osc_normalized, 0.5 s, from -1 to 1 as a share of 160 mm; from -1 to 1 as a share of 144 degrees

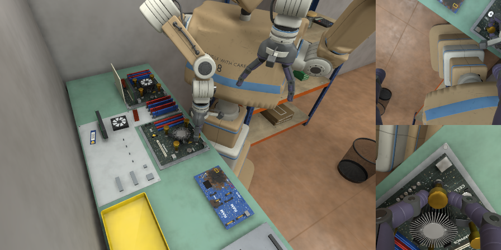R 286 -35 66, -2 -1 -100, 97 24 -3, 19, tips 0 -18 146, 0 17 146. L 278 154 352, 0 0 -100, 0 -100 0, 126, tips 0 75 146, 0 -74 147. Base. Camera 846 180 719, -64 -30 -71, -45 89 3

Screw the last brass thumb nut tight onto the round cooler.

[0.002, -0.006, -0.004, 0.000, 0.002, -0.390, 0.95, 0.000, 0.047, -0.031, 0.000, -0.068, -0.047, 0.000, 0.000, 0.000, 0.000, 0.000, 0.000, -1.00, 0.000, 0.000, 0.000, 0.000, 0.000, 0.000, 0.000, 0.000, 0.000]
